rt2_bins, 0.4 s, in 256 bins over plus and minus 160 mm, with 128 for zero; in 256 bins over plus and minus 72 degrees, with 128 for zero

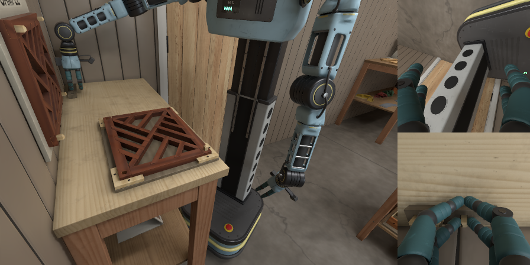R 411 -621 903, 5 -2 -100, 39 92 0, 0, tips 19 -6 132, 19 8 131, -19 12 132, -19 -12 132. L 26 232 562, -51 -32 -80, 84 -37 -39, 112, tips 19 66 131, 19 -66 131, -19 -66 131, -19 66 131. Base. Camera 766 323 1220, -70 -49 -52, -61 79 6

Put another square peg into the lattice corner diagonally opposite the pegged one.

0 128 128 145 128 128 128 255 128 132 125 128 121 123 128 118 124 128 138 124 128 128 128 128 128 128 0 128 128 128 128 128 128 128 128 128 128 128 128 128 128 128
